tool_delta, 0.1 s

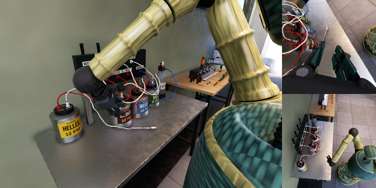R -100 311 546, 31 78 55, 8 56 -83, 32. Base. Camera 638, 0 39 92, 100 0 0

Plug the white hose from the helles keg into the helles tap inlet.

R524495565509512487500 B500500500
